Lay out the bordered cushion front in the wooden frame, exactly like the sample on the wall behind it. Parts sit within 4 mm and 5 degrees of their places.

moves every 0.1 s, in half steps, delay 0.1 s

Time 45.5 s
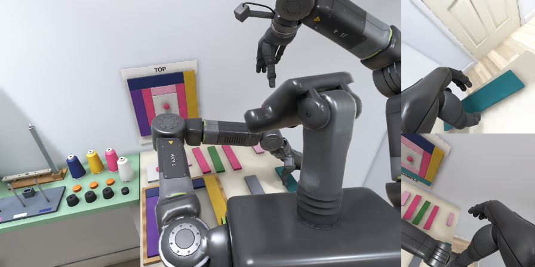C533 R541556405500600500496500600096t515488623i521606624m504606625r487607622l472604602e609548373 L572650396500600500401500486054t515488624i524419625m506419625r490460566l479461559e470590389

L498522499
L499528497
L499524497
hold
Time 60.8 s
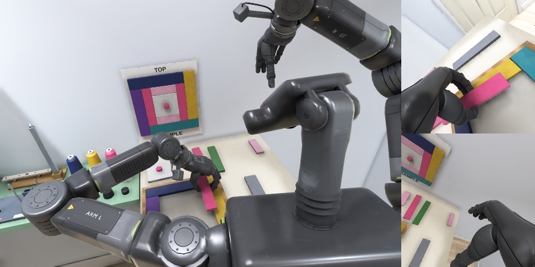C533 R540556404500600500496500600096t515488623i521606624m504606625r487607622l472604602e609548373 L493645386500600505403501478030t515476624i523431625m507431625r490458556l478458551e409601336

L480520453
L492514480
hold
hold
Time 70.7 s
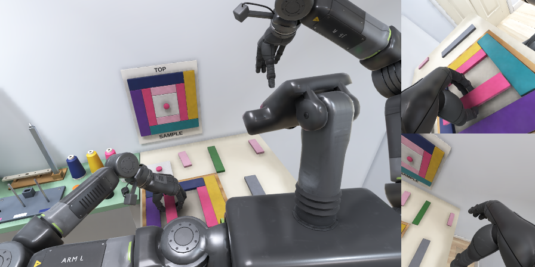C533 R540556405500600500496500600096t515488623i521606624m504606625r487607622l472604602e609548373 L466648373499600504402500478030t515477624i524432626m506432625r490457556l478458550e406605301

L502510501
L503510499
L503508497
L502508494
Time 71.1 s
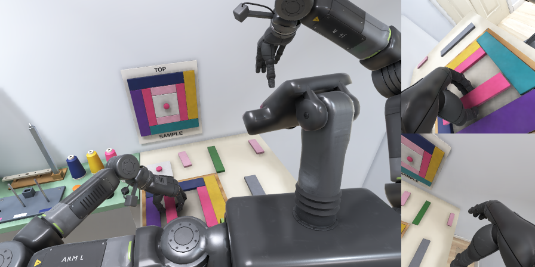C533 R540556405500600500496500600096t515488623i521606624m504606625r487607622l472604602e609548373 L466651373499600504402500478030t515477624i524432626m506432625r490457556l478458550e406605301

L501508496497500501500
L501510498496500501500
L502510501494500498500
L502510501494500498500
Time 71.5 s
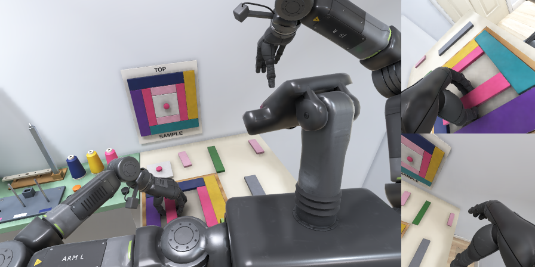C533 R540556404500600500496500600096t515488623i521606624m504606625r487607622l472604602e609548373 L466653372499600503402500478030t515477624i524432626m506432625r490457556l478458550e406605302

L502504501
hold
hold
L503498499499498504500t500494499i500503499m500503499
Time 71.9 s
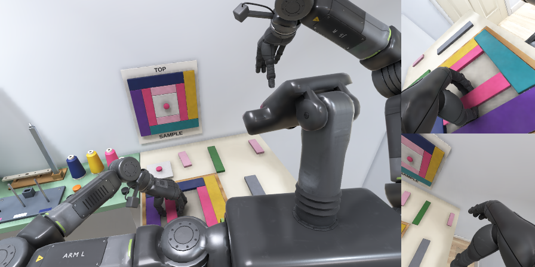C533 R540556404500600500496500600096t515488623i521606624m504606625r487607622l472604602e609548373 L466654373500600500402500478030t515477624i524432626m506432625r490457556l478458550e405605303

L503498499498498506500t501500500i500501500m500501500
L503498499498500506500t500501500i500499500m500499500
L503496499499502508500t500501500i500498500m500498500
L504494499497500516500t500501500i500497500m500497500
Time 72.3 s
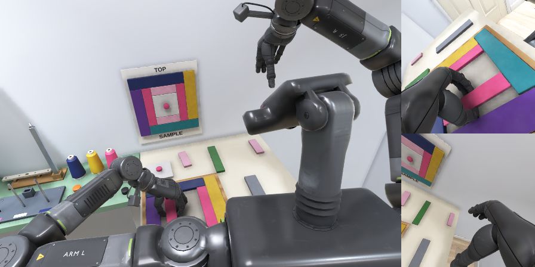C533 R540556404500600500496500600096t515488623i521606624m504606625r487607622l472604602e609548373 L466654373497600499403497478033t515479625i524431625m506431625r490457556l478458550e405605304

L506492500496500524500t500502500i500496500m500497500
L508490501495500528500t500503500i500496500m500497500
L506490500494502530500t500502500i500496500m500497500r500501501l500500501
L497492497496500524500r500501502l500501501
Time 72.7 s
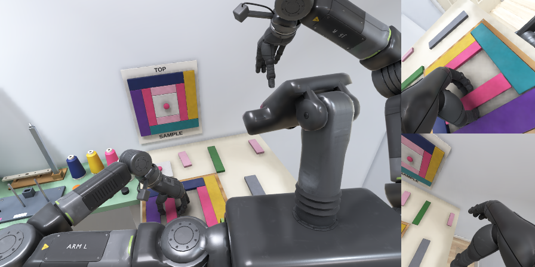C533 R540556405501600500496500600096t515488623i521606624m504606625r487607622l472604602e609548373 L466653373481598496404480478039t515481624i524427625m506427625r490457556l478458550e405605310

L485494495497500514500t500499500i500499500r500502506l501502505
L474496491r500501504l501502506
L472498490499500502500
L481498493r500500502l500501502
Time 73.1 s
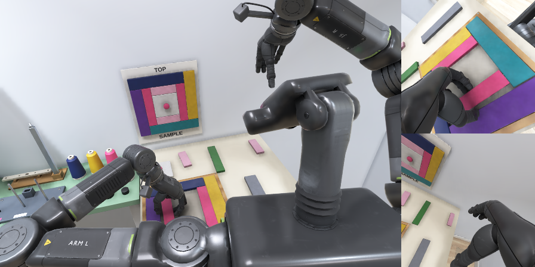C533 R540556404500600500496500600096t515488623i521606624m504606625r487607622l472604602e609548373 L462652372472596494406472479040t515481624i524425625m506426625r490459561l479460556e405604313

Ll500500501
Lr500500502l500500501
Li500501500r500500502
hold
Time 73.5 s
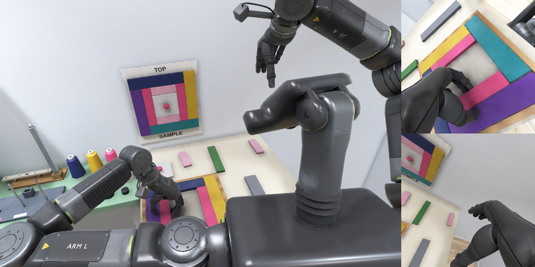C533 R540556405500600500496500600096t515488623i521606624m504606625r487607622l472604602e609548373 L460652372472596494407471479041t515481624i524425626m506425625r490459563l478460558e405604311

L505498498t500502500i500499500m500499500l501500501
L513496500r500501501
L516484501501500498500r500501501l500500501
L515460501503500492500r500501501
L511454518503500491500r500500501
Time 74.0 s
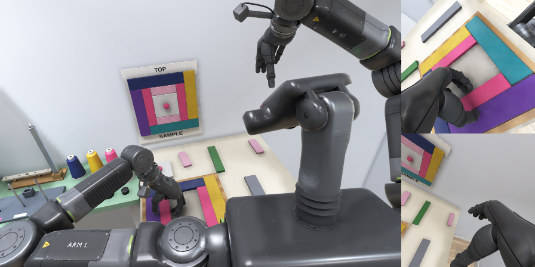C533 R540556404501600500496500600096t515488623i521606624m504606625r487607622l472604602e609548373 L462651372472596494406472479043t515482624i524424626m506424625r490459565l479461559e405604313

L511470548501498490500
L512490582501496490500l501500501e502488566
L513498604502494488500
L514496617505492487500r500500501
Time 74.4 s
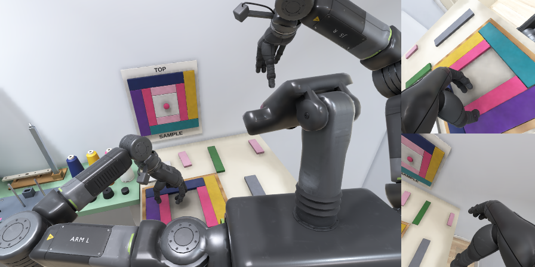C533 R540556404501600500496500600096t515488623i521606624m504606625r487607622l472604602e609548373 L464646381480598494405479477043t515482624i524424626m506424625r490459565l478461559e406603320

L517496616505492487500
L516496618506494487500e525494585
L514496617506494487500e529494582
L514496617506492487500e535494582
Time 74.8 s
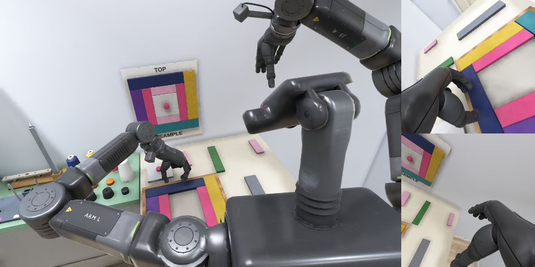C533 R540557405500600500496500600096t515488623i521606624m504606625r487607622l472604602e609548373 L467646405489599496405488472043t515482624i524424626m506424625r490459566l479461560e410602337

L514496617506492487500
L515500615506494489500
L513510608505496493500
L513516591504496495500
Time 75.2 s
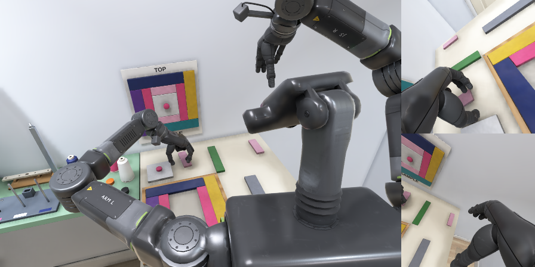C533 R540556404500600500496500600096t515488623i521606624m504606625r487607622l472604602e609548373 L470645429498600499405497467043t515482624i524424626m506424625r490459566l479461560e418601354

L509524560
L506520532
hold
L502498501
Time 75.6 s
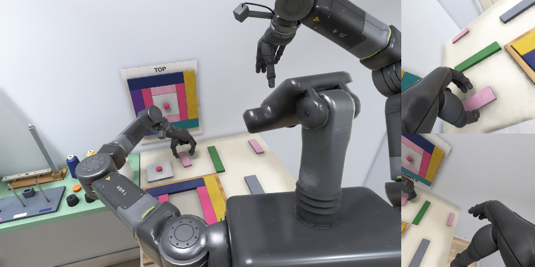C533 R540557405500600500496500600096t515488623i521606624m504606625r487607622l472604602e609548373 L472650443500600499406500466043t515482624i524424626m506424625r490459566l479461560e425604364

hold
hold
L503510499
L503522499e501504503
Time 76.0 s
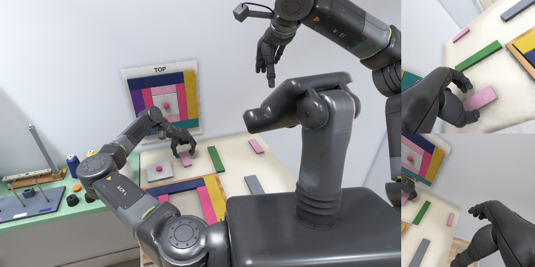C533 R540556404501600500496500600096t515488623i521606624m504606625r487607622l472604602e609548373 L472650443500600500406500466043t515482624i524424626m506424625r490459566l479461560e425604364

L501528498
L501524498
hold
hold
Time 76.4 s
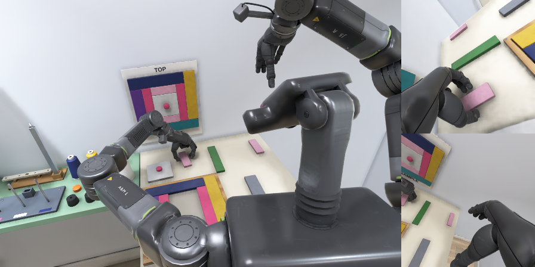C533 R540556405500600500496500600096t515488623i521606624m504606625r487607622l472604602e609548373 L472655443500600500406500466043t515482624i524424626m506424625r490459566l479461560e425606364

L503498499
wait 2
Lt500494500i500506500m500506500
Lt500488500i500512500m500511500
Lt500488500i500513500m500512500
